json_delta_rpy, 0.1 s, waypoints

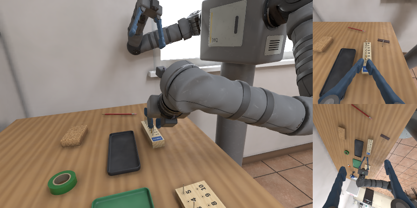R 413 -97 1141, 32 42 -85, -93 -4 -37, 124. L 506 110 888, -10 -77 -63, -95 26 -16, 9. Camera 729 560 1128, -43 -84 -33, -88 47 -5

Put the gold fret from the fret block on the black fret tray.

{"right": {"position": {"x": 0.0, "y": 0.1, "z": 0.0}}, "left": {"position": {"x": -4.9, "y": -14.3, "z": -1.0}, "rotation": {"roll": -0.4, "pitch": 0.1, "yaw": 0.2}, "grip": 0.08}}
